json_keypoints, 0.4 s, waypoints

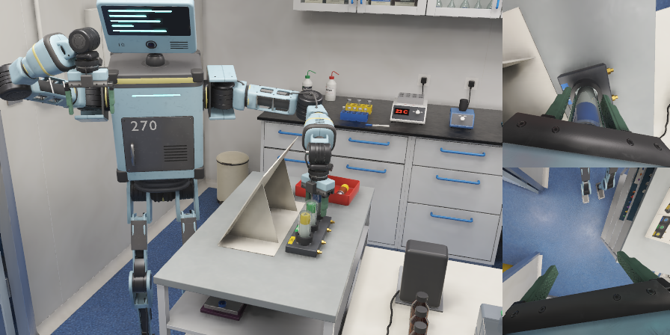R 389 -187 431, 0 0 -100, 0 100 0, 110. L 414 533 65, -1 0 -100, 83 56 0, 55. Base. Camera 1978 62 840, -92 14 -36, 15 99 1
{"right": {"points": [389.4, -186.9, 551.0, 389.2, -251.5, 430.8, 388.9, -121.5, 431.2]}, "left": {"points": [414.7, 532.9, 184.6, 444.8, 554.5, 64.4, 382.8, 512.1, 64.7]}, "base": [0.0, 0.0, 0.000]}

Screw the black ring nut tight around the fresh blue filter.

{"right": {"points": [389.3, -187.2, 551.1, 389.2, -251.7, 430.8, 388.9, -121.7, 431.3]}, "left": {"points": [414.5, 532.9, 184.6, 446.4, 525.9, 64.5, 381.6, 538.9, 64.7]}, "base": [-0.1, 0.0, 0.000]}
